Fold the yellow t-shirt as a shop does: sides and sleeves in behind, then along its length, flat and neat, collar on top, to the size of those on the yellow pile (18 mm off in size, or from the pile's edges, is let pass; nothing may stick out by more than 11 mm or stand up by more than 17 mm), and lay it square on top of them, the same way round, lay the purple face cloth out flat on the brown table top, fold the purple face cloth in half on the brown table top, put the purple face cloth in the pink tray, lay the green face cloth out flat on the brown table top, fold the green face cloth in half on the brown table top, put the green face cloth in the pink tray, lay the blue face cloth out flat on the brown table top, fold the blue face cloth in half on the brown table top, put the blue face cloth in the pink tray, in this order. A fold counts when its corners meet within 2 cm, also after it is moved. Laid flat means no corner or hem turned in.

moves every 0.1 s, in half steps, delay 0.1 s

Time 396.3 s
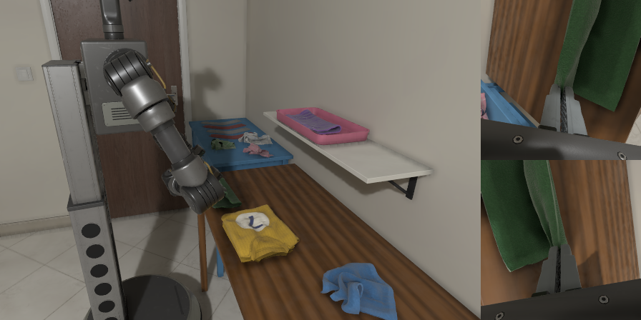C523 R489655544556568548566429525003e478609454 L470655596572569504434571476004e405591653

R537482515501500504500 L537482515498500506500
R537484515501500504500 L535486514
R537488515498500506500 L537488515499500504500
R537492515 L538492513499500504500
R538500513499500504500 L539500515499500504500e525468513
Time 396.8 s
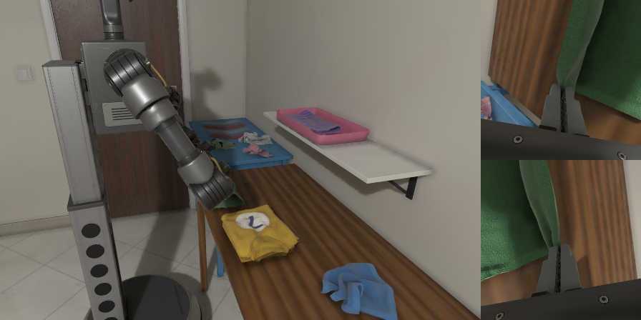C523 R498652547553571547569432525003e485605451 L479652599570572504431568475004e411582659

R538508513 L537508516
R536516512 L537516515
R532520511 L532520511
R523526508 L525526508
R511530504501500498500 L511530504501500498500
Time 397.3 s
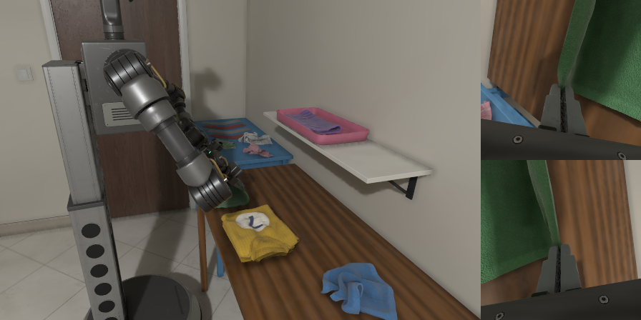C523 R508655550552571546569433525003e484605449 L488655602569573504430567474004e416578659

R492528497501500496500 L491530497501500496500
R475522492502500494500 L473524491502500494500
R465518486 L464518488
R463516485501500496500 L462514487501500496500e489520488
R463516485501500496500 L463514485501500496500
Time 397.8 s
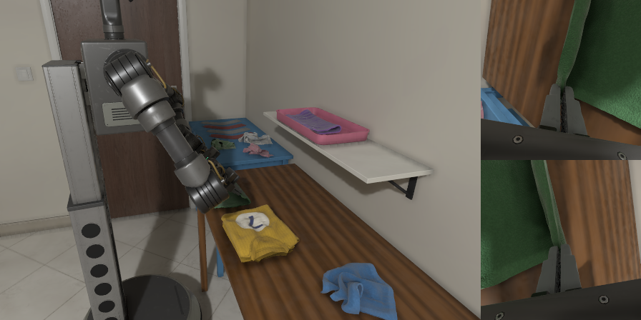C523 R504661549554570547568431525003e482606450 L484661601570571504432569475004e414583657

R463516485501500496500 L463514485502500494500
R460514487501500496500 L463514485
R460512487501500496500e481514506 L460514487501500496500
R462512487 L465512486501500496500
R466512487501500496500 L465512486
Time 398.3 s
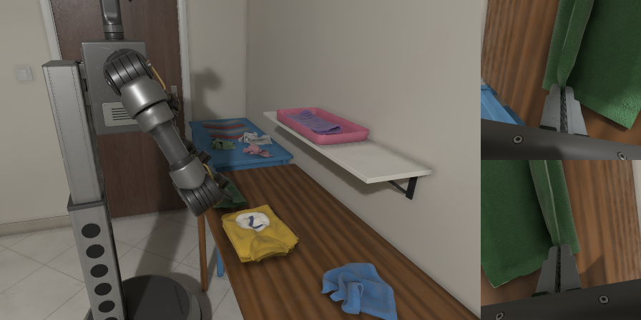C523 R494664546556567548565428524003e477609450 L475664598573569505434571476004e410589653

R468510487 L468510487501500496500
R470510488 L470508488
R473506491501500498500 L474506489e473524485
R477504492 L477504492501498498500e471522486
R483504494 L482504496e476516490
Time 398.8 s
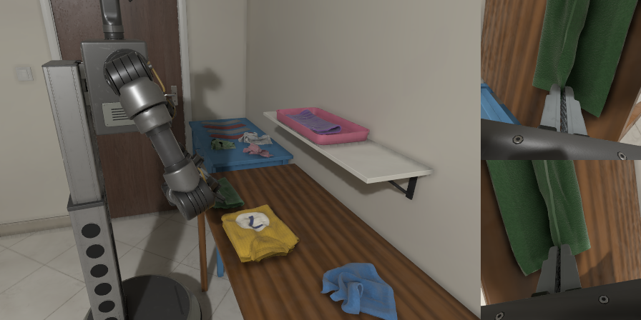C523 R487667543557566549564427524003e472612450 L467667594574567505435572476004e405595650

R489502496 L491502497501500498500
R496502499501502498500
hold
L498500499
L498500499
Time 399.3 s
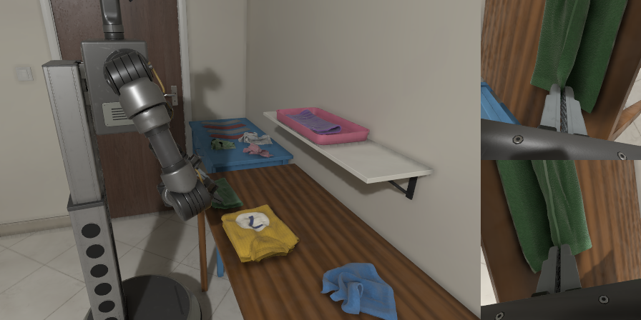C523 R485667542558565549564426523003e469614451 L465667594574567505436573476004e402597648

hold
hold
R496500499 L498500499
R494502498 L496502499501500498500
R491504497500498500500 L492504497
R491504495 L491504497
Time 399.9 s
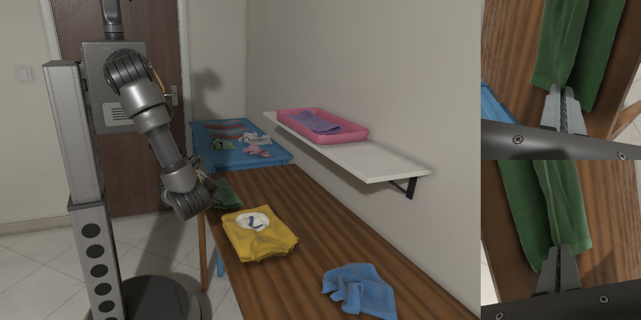C523 R484667542558565549564426523003e468614451 L465667594574567505436573476004e401598648

R489504494 L491504497503500499500
R491504497 L493504496
R491504497501500498500 L493504496501500498500
R492502497 L494504498
L496502499501500498500
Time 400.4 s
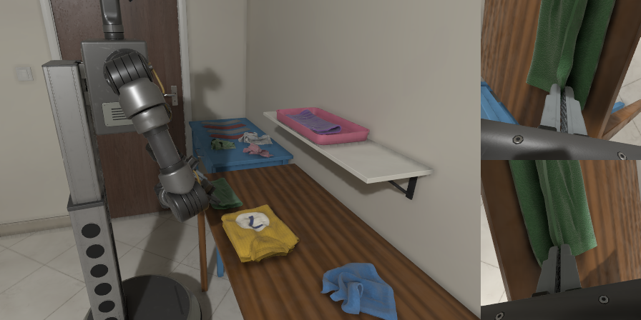C523 R482668541558565549563426524003e467614450 L463668593575566506437574477004e400599646

hold
hold
hold
hold
R500500500500500500515 L500500500500500500514
L500498500
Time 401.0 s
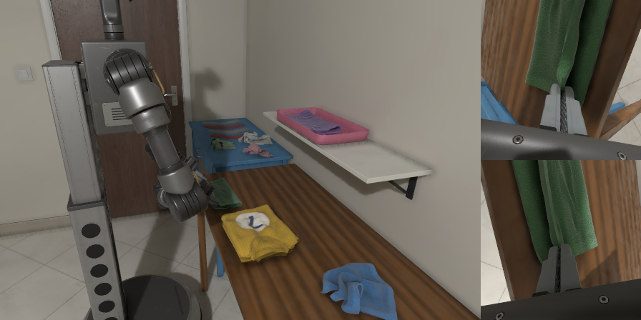C523 R481668541558565549563426524003e466615450 L462669593575566506437574477004e399600646

R500498500
hold
hold
hold
hold
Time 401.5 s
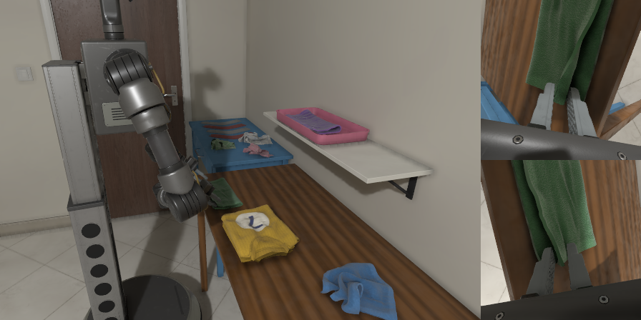C523 R481668541558565549563426524018e466615450 L462668593575566506437574477018e399600646

L500498500
R500498500
R494498498499500502500 L494498498499500502500
R489498496499500504500 L487498496499500504500
R481498494498500506500 L479496493496500505500
R477496492498500506500e496502499 L475494492496500507500
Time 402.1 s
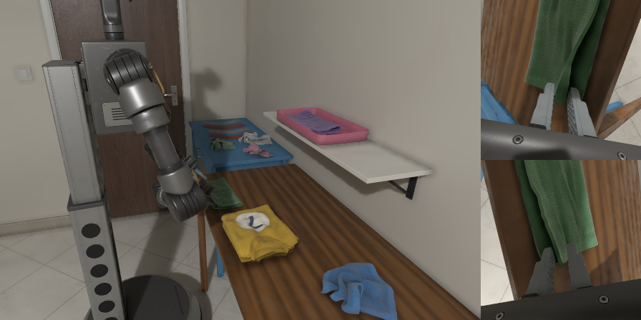C523 R480668540557566549564427524018e466615450 L461668592574567506436573477018e399599646

R476494490498500506500e496502499 L475494492497500508500
R479494493498500506500 L477494492498500506500
R487496496498500506500 L485496493499500504500
R494498498
Le492502499
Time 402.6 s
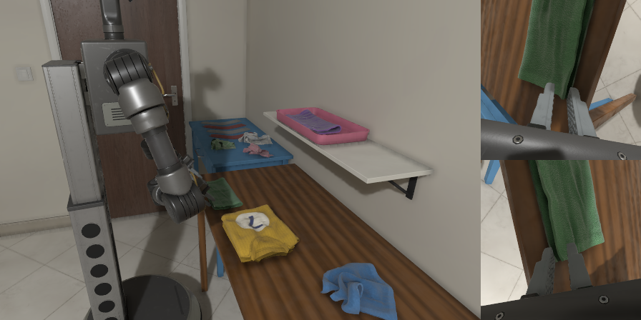C523 R475667539554570548568431525018e465615449 L456667590571570504433569475018e396599647

hold
hold
hold
R500498500 L499498502
R500488500e497488501 L500488500e500486500
R500470500e497470501 L500470500e500468500
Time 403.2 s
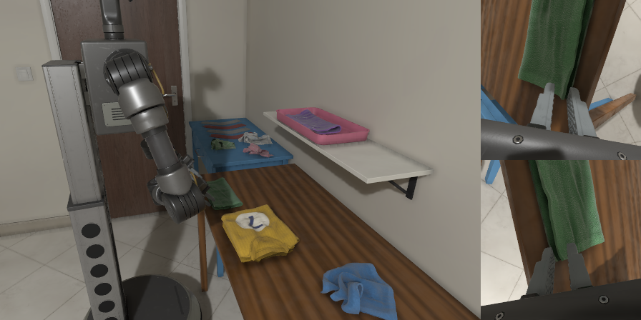C523 R475666539554570548568431525018e465615449 L456666590571570504432569475018e395600647

R500454500e499456502 L500454500e500454500
R500446500e499454502 L500446500e499452502
R500446500e499456502 L500446500e499454502
R500452500e497456501 L500452500e500456500
R500468500e500456500 L500468500e501456498
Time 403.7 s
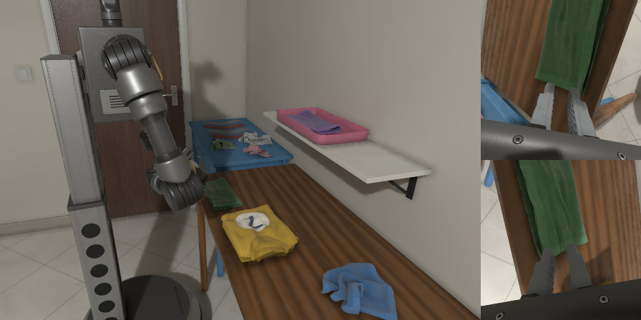C523 R475655539554570548568431525018e465606449 L456655590571570504433569475018e395590647

Re500472500 Le501474498
hold
R501500498
hold
R500498500 L500498500
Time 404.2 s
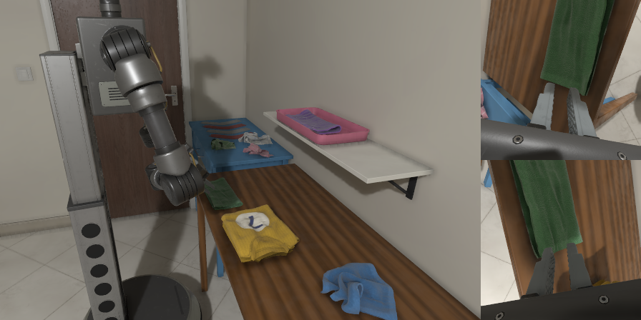C523 R475652539554570548568431525018e465600449 L456652590571570504432569475018e395585647

R500500500500500500516 L500498500500500500516
R500500500499500502500 L500500500499500502500
R502504501497502503500 L502504501498500506500
R503506503496502507500 L504508499496500511500
R505512504494502513500 L508510501494500517500
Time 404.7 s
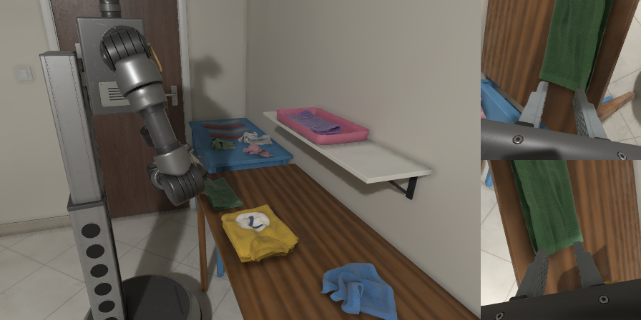C523 R475652539553571546569432525034e465600449 L456652590569572503431568474034e396584647

R507514504493500515500 L508512503493500521500
R507514504491502516500 L508514503492500523500
R507514504491502516500 L506514500492500525500
R505514504491502516500 L506514500492500525500
R505514504491502516500 L506514502492500525500
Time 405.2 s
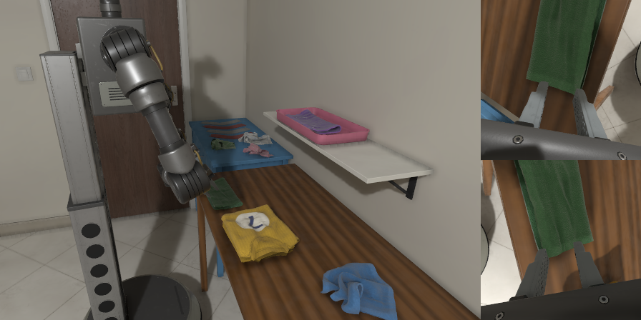C523 R477656540544580540577443529034e469598449 L458656591555583499420553471034e402576654

R505514504491502516500e489502484 L508514503492500525500
R507514504491502516500e473508487 L505514504494498525500
R508514503491500516500e456516492 L508514503494498525500
R507514504491500516500e443522500 L506516500492500525500
R504514501491502516500e438524509 L506516502492500523500
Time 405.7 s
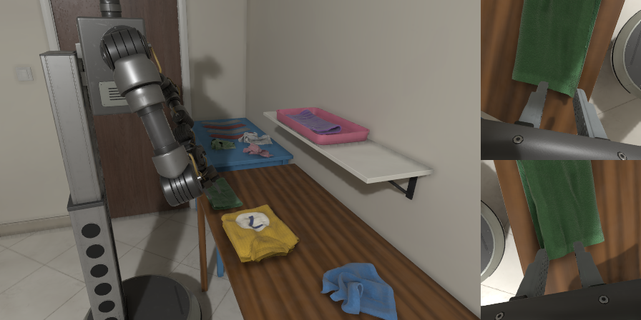C523 R479659541534588533584456531034e465599447 L460659591538592494412534467034e409572655

R502512501494502513500e444520515 L504512501496500520500
R502508501495500509500e457514515 L502508501497500516500
R502506501496500505500e475508511 L502504501
Re491504508 L500502500499500504500
hold
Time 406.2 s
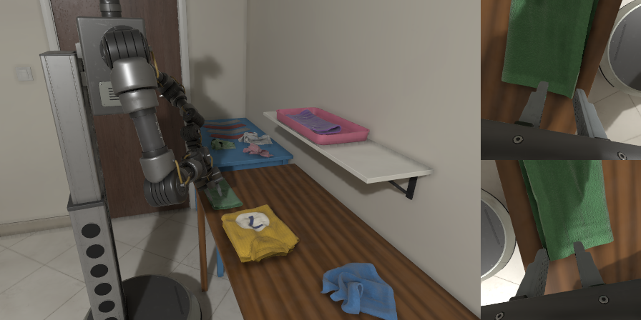C523 R480662541526592528588465532034e453604450 L461662592526596491408521466034e416571653

L500500500
hold
Re509498499
Re532490498
Re558482498
Re571478502
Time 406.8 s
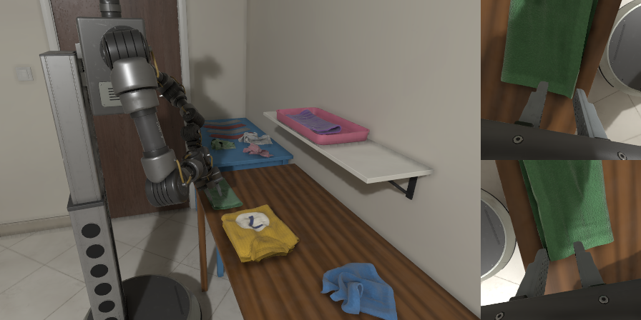C523 R479662542526592528588465532034e455603450 L461662592526596491408521466034e416571653

Re573476508
R500500500e571472513
Re571468520
Re574464525
Re574462531
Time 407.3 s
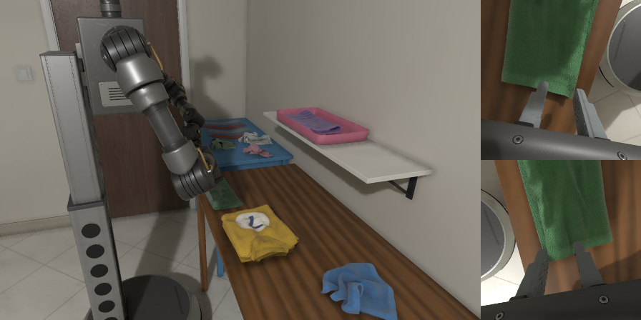C523 R480662542527592528588465532034e474596452 L461662592526596491408521466034e416571653

Re572458537
Re570454542
R500500500499500502500e568450548
Re566446556
Re561442563
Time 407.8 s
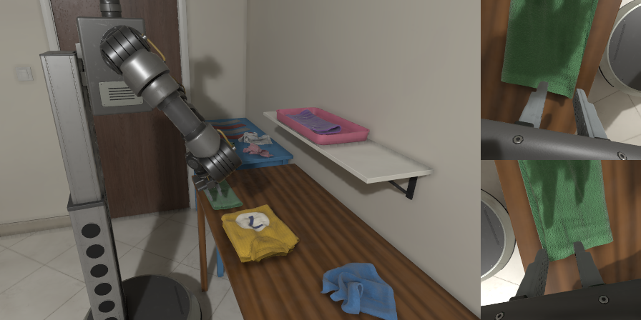C523 R480662541527592528588465532034e492585461 L461662592526596491408521466034e416571653

Re547450554
hold
hold
hold
R499506497498500506500 L499504497499500502500
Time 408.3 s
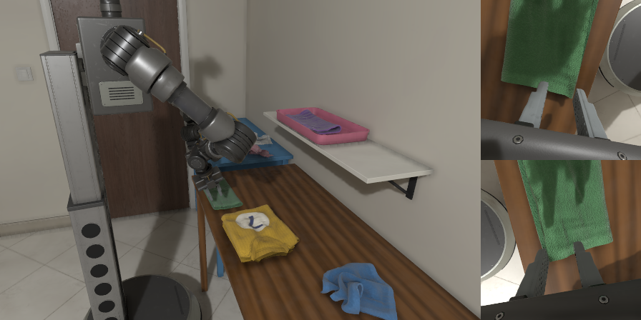C523 R480662542526592528588465532034e501576471 L461662592526596491408521466034e416571653

R497512497496500511500 L498512499499500504500
R497518497495500515500 L498518499498500506500
R499522496494500519500e502496507 L498522499497500508500
R499524497493500521500 L499524497497500508500
R501524498494500519500 L498526499497500508500
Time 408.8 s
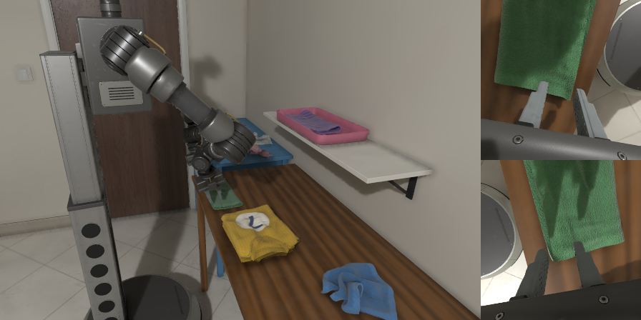C523 R479665541517595525591475533034e501576471 L461665591522597490408517466034e417572651

R498526499495500515500 L498526499498500506500
R499526497497500509500 L500524500499500504500
R498522499498498506500 L500522500
R500516500499498504500 L500518500499500502500
R500508500
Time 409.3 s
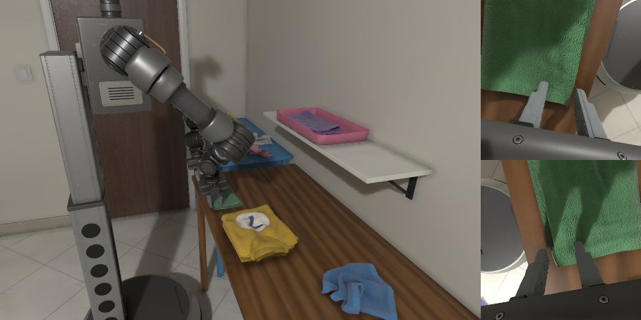C523 R479671540506598521593487534034e500577473 L460671591518598488407513465034e418574649

hold
hold
R500502500
R500506500 L500504500
R499508502 L500508500
R499508502 L501510498
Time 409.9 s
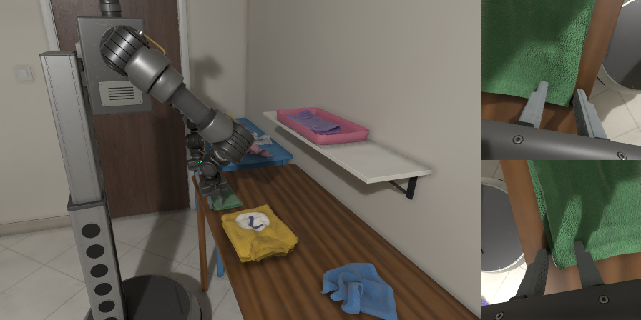C523 R479673541505598521593488535034e500577473 L460673591517598488407512465034e418575648

hold
R500504500 L501504498
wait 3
L500504500
R500504500
hold
hold
R500504500499500502497 L502504501500500500497
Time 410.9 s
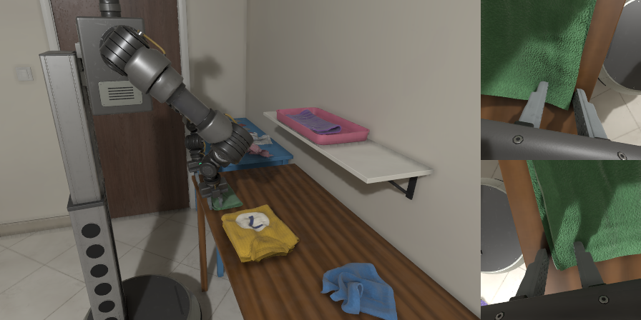C523 R479674541505598521593488535034e500578473 L461674591518598488407512465034e418575647

R502504501 L504504501500500500508
R504504501 L506502502
R506504502500500500497 L506502502499500502497
R508502503 L508502503
R506504502498500499497 L508502503
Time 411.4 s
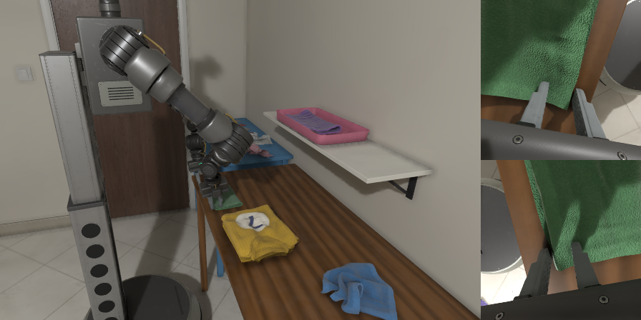C523 R480674541505598521593488535028e500578473 L461674591517598488407512465030e418575647

R508504503 L506504502500500500497
R506504502499500502497 L506504502
R508502503 L506502502500500500497
R506504502500500500497
L504504501500500500497
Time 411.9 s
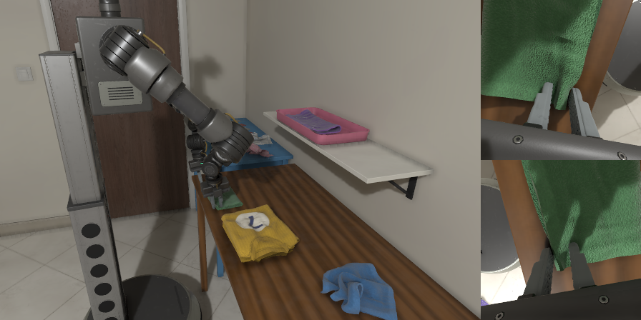C523 R481673541505598521593488535019e500577474 L462674592518598488407512465023e419575647

R502504501500500500497
L500504500499500502497
R500504500499500502497
L500504500499502502497
R498504499500500500497
